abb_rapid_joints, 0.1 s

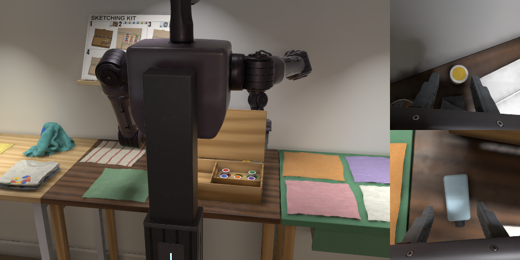R joints 85 30 -113 69 -73 9 -63, 517 -231 85, -17 -4 -98, -22 97 0, 62. L joints 20 0 -6 72 -23 -56 3, 654 108 61, 51 -24 -82, -43 -90 0, 45. Torso joints 820. Base. Camera -1165 -255 814, 92 16 -36, 17 -99 -1
T_ROB_R: MoveAbsJ [85.0,29.5,-113.4,68.9,-72.9,9.5,-62.5], vmax, fine, tool0;
T_ROB_R: g_MoveTo 62.3;
T_ROB_L: MoveAbsJ [20.0,-0.5,-5.5,71.9,-22.6,-56.3,3.0], vmax, fine, tool0;
T_ROB_L: g_MoveTo 45.4;
Set_torso [819.6];
Set_base [0.0,0.0,0.0];

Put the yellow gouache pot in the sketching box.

T_ROB_R: MoveAbsJ [85.0,29.6,-113.4,69.0,-72.9,9.4,-62.5], vmax, fine, tool0;
T_ROB_L: MoveAbsJ [21.7,-0.6,-9.1,66.3,-16.7,-51.6,3.0], vmax, fine, tool0;
Set_base [0.0,0.1,0.0];
